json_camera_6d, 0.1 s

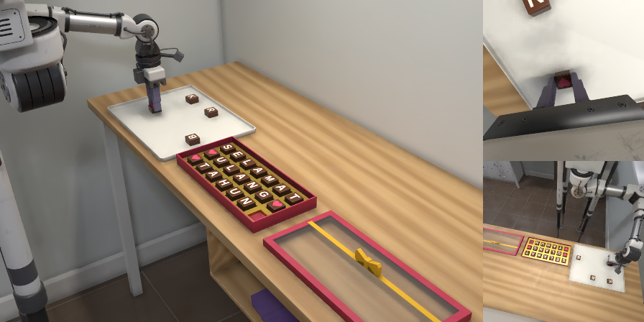R -248 -162 1668, 5 86 50, 47 42 -78, 29. Base. Camera 706, -4 -87 -50
{"arm": {"position": [-0.248, -0.162, 1.668], "rotation": [0.882, -0.274, 0.383, 0.468, 0.423, -0.776], "gripper": 0.029}, "base": [0.000, 0.000, 0.000]}

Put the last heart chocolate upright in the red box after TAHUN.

{"arm": {"position": [-0.243, -0.179, 1.646], "rotation": [0.909, -0.248, 0.335, 0.414, 0.438, -0.798], "gripper": 0.027}, "base": [0.000, 0.000, 0.000]}
